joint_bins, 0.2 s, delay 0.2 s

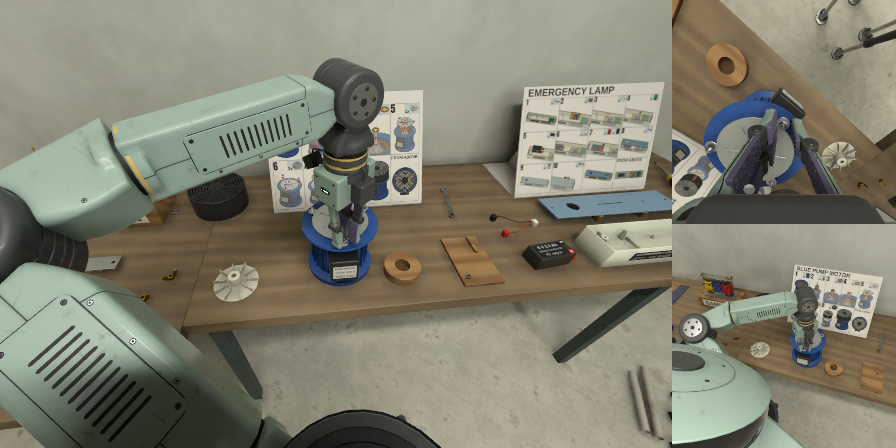R joints -80 113 70 119 61 95 -104, 593 85 149, 0 0 -100, -86 52 0, 18. Torso joints 598. Base. Camera 237 18 513, 71 16 -68, 22 -98 0

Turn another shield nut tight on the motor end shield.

127 131 130 128 126 125 52 39 128 128 128 128
